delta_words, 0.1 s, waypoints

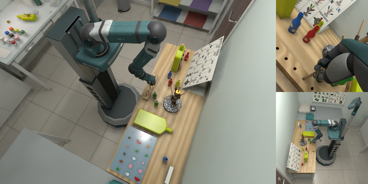R 39 1045 533, 0 100 0, 98 0 -21, 0, tips 15 38 125, 21 52 125, 4 53 126. Base. Camera 1163, -5 91 40, 100 6 0

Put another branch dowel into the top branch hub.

R right 8 up 30 near 1 tipnear 3 ccw 4 tipleft 1 open 1t500503498i500500499m501500499 B500500500
